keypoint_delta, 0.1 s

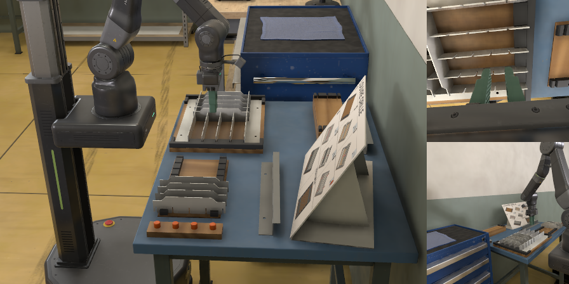R -21 733 1681, 1 100 1, -10 1 -100, 20. Base. Camera 853, -1 45 89, 100 3 0

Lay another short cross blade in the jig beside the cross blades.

R488498440500501498500501498 B500500500
